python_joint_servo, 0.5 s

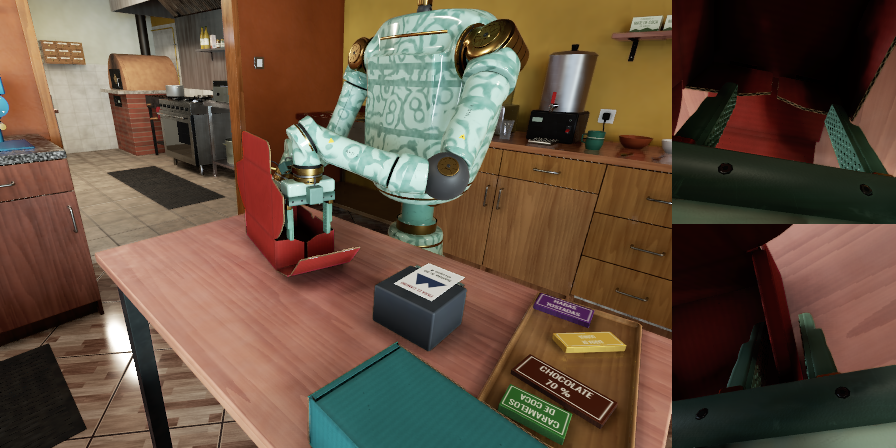R joints 20 14 -42 102 33 -101 -103, 461 -107 33, 47 -1 -88, -3 -100 0, 28. L joints 42 19 -50 96 91 -134 9, 436 116 82, -1 1 -100, -100 3 1, 80. Torso joints 385. Base. Camera 788 832 414, -47 -80 -37, -86 50 2
right.servo_j([0.355, 0.245, -0.731, 1.779, 0.568, -1.763, -1.804])
right.gripper.move(0.028)
left.servo_j([0.731, 0.336, -0.873, 1.673, 1.586, -2.345, 0.165])
left.gripper.move(0.080)
torso.move(0.385)
base.move(0.000, 0.000, 0.000)

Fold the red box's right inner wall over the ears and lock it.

right.servo_j([0.363, 0.247, -0.746, 1.740, 0.548, -1.735, -1.810])
right.gripper.move(0.000)
left.servo_j([0.711, 0.330, -0.867, 1.660, 1.530, -2.310, 0.126])
